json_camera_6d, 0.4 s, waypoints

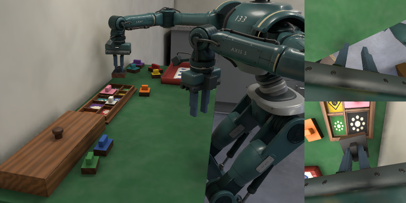R -155 -152 1335, -1 92 40, -100 -4 7, 15. L 134 25 825, 0 92 40, 81 -24 54, 31. Base. Camera 490, 0 -92 -40
{"right": {"position": [-0.155, -0.152, 1.335], "rotation": [-0.081, 0.394, -0.916, -0.997, -0.039, 0.071], "gripper": 0.015}, "left": {"position": [0.134, 0.025, 0.825], "rotation": [-0.591, -0.324, 0.739, 0.807, -0.239, 0.540], "gripper": 0.031}, "base": [0.000, 0.000, 0.000]}

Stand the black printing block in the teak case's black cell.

{"right": {"position": [-0.175, -0.121, 1.306], "rotation": [-0.241, 0.380, -0.893, -0.971, -0.101, 0.218], "gripper": 0.000}, "left": {"position": [0.134, 0.025, 0.825], "rotation": [-0.591, -0.324, 0.739, 0.807, -0.239, 0.540], "gripper": 0.031}, "base": [0.000, 0.000, 0.000]}
